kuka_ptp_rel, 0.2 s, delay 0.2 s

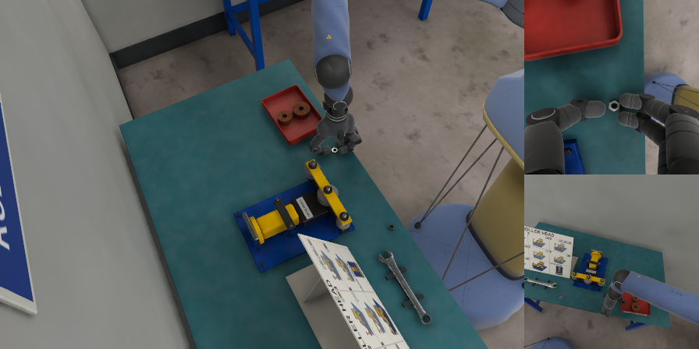R joints 102 58 -125 132 -67 -12 -14, 518 -325 8, 0 1 -100, -99 11 0, 19, tips 0 -20 156, 15 21 159, -15 21 158. Torso joints 750. Base. Camera 909 352 1182, -11 -50 -86, -93 35 -8

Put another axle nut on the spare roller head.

GRIP(20.2)
SET_thumb({thumb_x 0.0, thumb_y -1.7, thumb_z 2.0})
SET_index({index_x 0.0, index_y 0.8, index_z 2.1})
SET_middle({middle_x 0.0, middle_y 1.0, middle_z 2.0})
